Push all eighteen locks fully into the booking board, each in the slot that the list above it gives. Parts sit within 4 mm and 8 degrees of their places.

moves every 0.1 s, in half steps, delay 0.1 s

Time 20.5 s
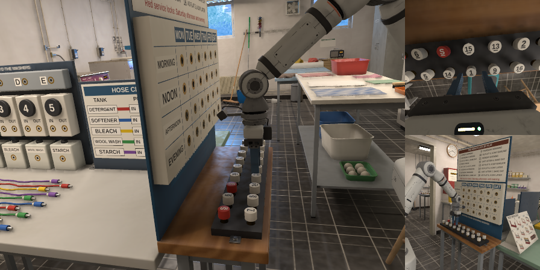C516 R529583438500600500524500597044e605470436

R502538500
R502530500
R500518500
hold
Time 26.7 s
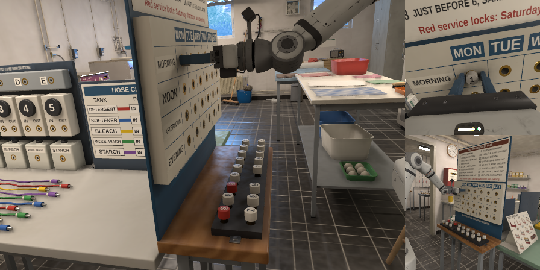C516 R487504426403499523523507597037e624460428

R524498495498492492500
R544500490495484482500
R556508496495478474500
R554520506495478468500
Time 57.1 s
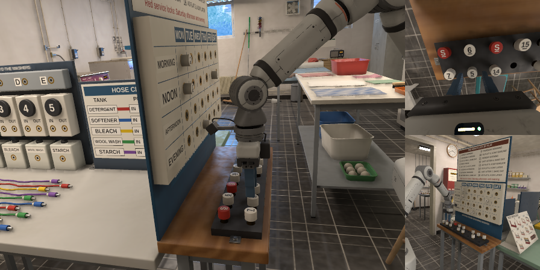C516 R522584408500600500524500597044e599475423

R502534500
R502516502
hold
hold
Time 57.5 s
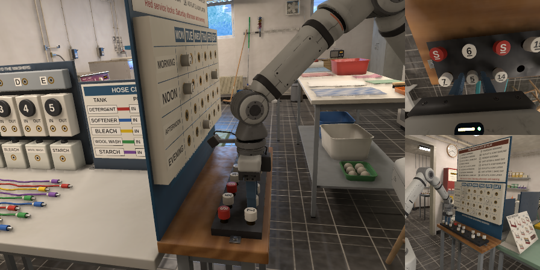C516 R522591407500600500524500597037e596478422

R502500500500500500463
hold
hold
hold
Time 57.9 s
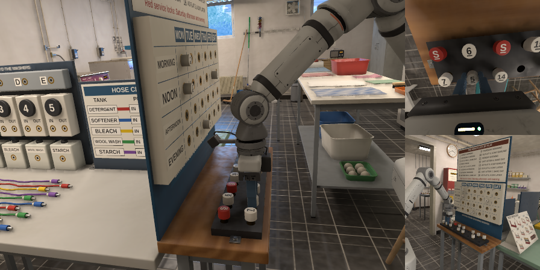C516 R522591407500600500524500597025e596478422

R500494498
R500470498
R500444500500500504500
R504438506499498516500
R509448514495494530500
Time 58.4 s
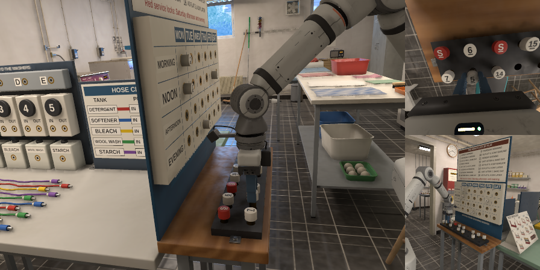C516 R522585407499600500524500597025e599475422

R509456526496494538500
R508458536496496540500
R506460546498500540500
R504460554498502540500
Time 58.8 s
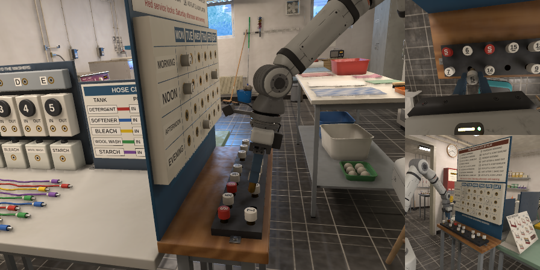C516 R524576412475597497520508598025e613465427

R503460562500504540500
R501462570502504540500
R499464576502506538500
R497466580504508538500
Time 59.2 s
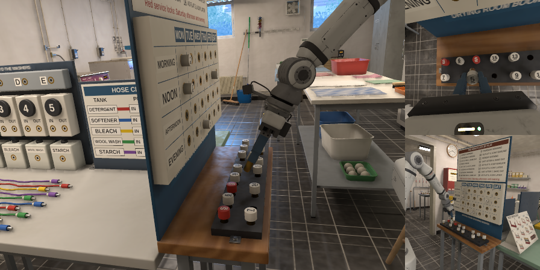C516 R524568424449586497518514597025e627459432

R494468586506510540500
R492470590508510540500
R490470597510512538500
R490472597510512538500
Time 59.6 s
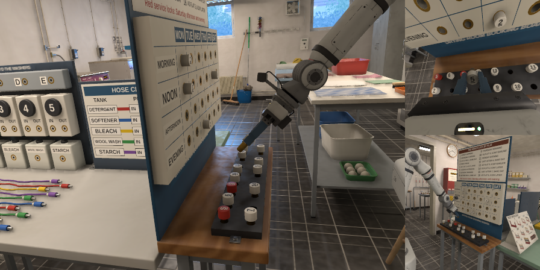C516 R524561440428569503519516597025e634457436

R486476595512512538500
R484478593514512537500
R480480589516512537500
R478484585516510537500
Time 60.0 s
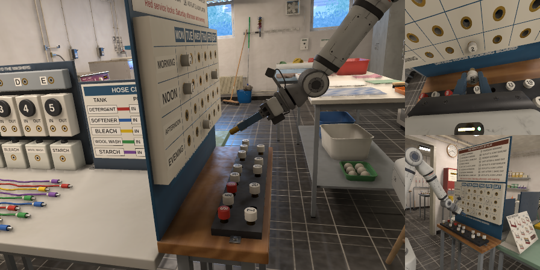C516 R521556460413547514523514596025e632458440

R475488577516508537500
R473492567517506535500
R474496551517504533500
R478498537515502529500
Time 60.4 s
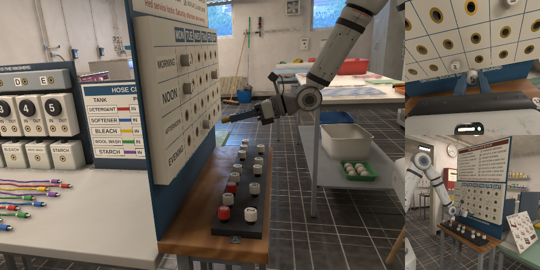C516 R516553476405522522525510596025e620462447

R483502523511502524500
R487500513507500518500
R490502504504500512500
R494500502504500508500
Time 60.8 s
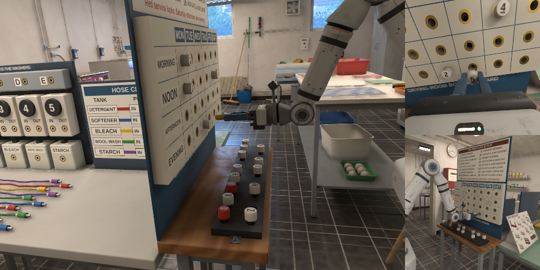C516 R512553481403503524525506597025e610469453

R498500500
hold
hold
hold
R490502504498498502500
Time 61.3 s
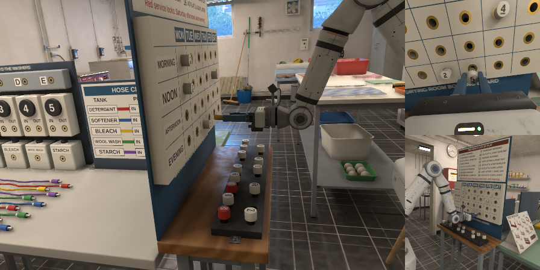C516 R512554481403500524524505597025e608471453

R478504507498496502500
R468504509
R466502509500498500500
R466500509
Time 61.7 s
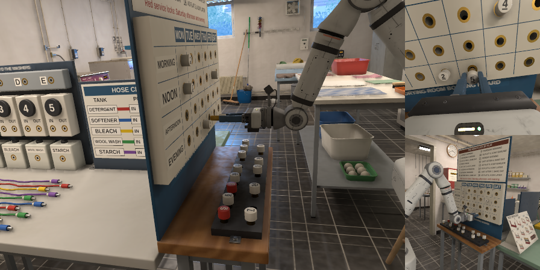C516 R508554483403499523523506597025e605472455

R466500509
R474500507
R482500505
R492500502
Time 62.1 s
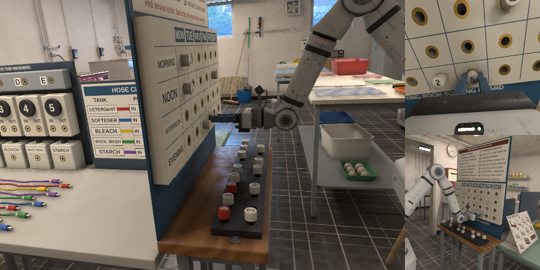C516 R501554484403499522522506597025e602475456

hold
hold
R498500502500500500512
hold
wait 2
